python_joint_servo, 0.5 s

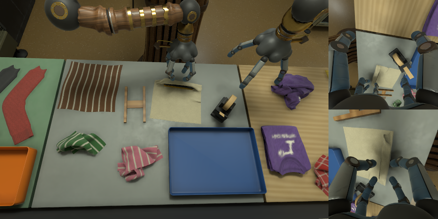R joints 35 54 -122 128 26 -95 -33, 414 -4 85, 30 0 -95, -67 71 -22, 61, tips 0 -41 179, 40 0 179, 0 41 179, -41 0 179. L joints 77 71 -108 135 64 -92 -64, 450 298 209, 0 0 -100, 58 82 0, 195, tips 0 110 179, 110 0 179, 0 -110 179, -110 0 179. Torso joints 479. Base. Camera 890 -125 800, -37 7 -93, 1 100 7
right.servo_j([0.617, 0.944, -2.123, 2.228, 0.458, -1.659, -0.584])
right.gripper.move(0.061)
right.move_thumb(0.000, -0.041, 0.179)
right.move_index(0.040, 0.000, 0.179)
right.move_middle(0.000, 0.041, 0.179)
right.move_ring(-0.041, 0.000, 0.179)
left.servo_j([1.341, 1.241, -1.880, 2.363, 1.119, -1.600, -1.118])
left.gripper.move(0.195)
left.move_thumb(0.000, 0.110, 0.179)
left.move_index(0.110, 0.000, 0.179)
left.move_middle(0.000, -0.110, 0.179)
left.move_ring(-0.110, 0.000, 0.179)
torso.move(0.479)
base.move(0.000, 0.000, 0.000)

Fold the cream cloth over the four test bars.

right.servo_j([0.602, 0.934, -2.143, 2.209, 0.416, -1.653, -0.570])
right.gripper.move(0.062)
right.move_index(0.041, 0.000, 0.179)
left.move_thumb(0.000, 0.109, 0.179)
left.move_index(0.110, 0.000, 0.178)
left.move_ring(-0.110, 0.000, 0.178)
